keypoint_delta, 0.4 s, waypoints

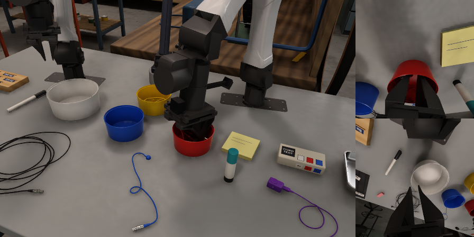R -345 308 714, -1 99 -12, 94 5 35, 17. L 64 434 545, -8 99 -10, 60 -3 -80, 17. Camera 456, 1 58 81, 100 -2 0

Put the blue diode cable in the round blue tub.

R500500500 L498444498499500505503500498
